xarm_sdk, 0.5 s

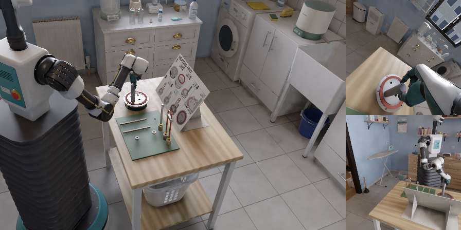R 530 -195 172, 0 0 -100, 72 70 0, 9, tips 10 30 124, 19 63 126, 7 45 70, -10 41 62, -22 41 56. Base. Camera -732 -965 1233, 70 28 -65, 44 -89 9
arm.set_servo_cartesian([529.7, -195.3, 172.1, 179.9, -0.1, 134.1])
arm.set_gripper_position(82)
arm.move_thumb(9.7, 29.7, 124.4)
arm.move_index(19.0, 63.0, 125.9)
arm.move_middle(6.6, 44.8, 69.5)
arm.move_ring(-9.5, 41.3, 62.4)
arm.move_little(-21.8, 40.5, 56.2)
base.move(0.0, 0.0, 0.0)

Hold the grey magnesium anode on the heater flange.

arm.set_servo_cartesian([529.2, -195.6, 172.1, 180.0, 0.0, 134.0])
arm.set_gripper_position(145)
arm.move_thumb(13.3, 24.9, 124.2)
arm.move_index(16.1, 68.4, 125.5)
arm.move_middle(6.6, 44.7, 68.8)
arm.move_ring(-9.5, 41.3, 62.0)
arm.move_little(-21.4, 40.6, 55.4)
